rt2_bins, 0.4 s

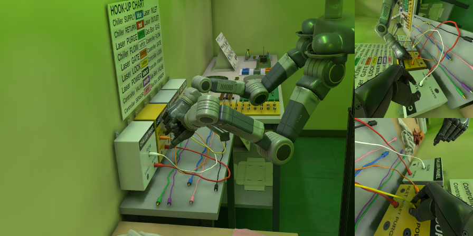R 656 107 152, 62 -9 -78, 14 99 -1, 0, tips 12 35 125, 17 56 127, 7 45 62, -10 43 56, -22 42 51. L 569 366 216, 71 3 -71, -4 100 0, 11, tips 15 -29 124, 15 -66 125, 6 -44 74, -10 -40 66, -22 -39 59. Base. Camera 266 1499 730, 23 -91 -34, -97 -21 -8

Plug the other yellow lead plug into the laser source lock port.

0 123 131 127 128 128 128 243 123 97 142 123 159 144 128 128 128 128 128 128 128 128 128 135 131 107 125 126 176 226 128 128 128 128 128 128 128 128 128 128 128 128 128 128 128 128 128 128
